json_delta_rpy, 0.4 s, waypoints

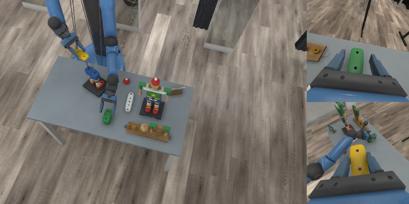R 517 176 370, 28 68 -68, 93 -38 0, 51. L 757 400 99, 83 2 -56, 2 -100 -1, 74. Base. Camera 1364 791 1637, -44 -6 -89, -24 97 5

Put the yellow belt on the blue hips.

{"right": {"position": {"x": -1.7, "y": 8.5, "z": -18.4}, "rotation": {"roll": -1.0, "pitch": 0.2, "yaw": 0.5}, "grip": 0.44}, "left": {"position": {"x": 0.0, "y": -0.5, "z": 0.1}}, "base": {"forward": -0.1, "left": 0.0, "turn_left": 0.0}}
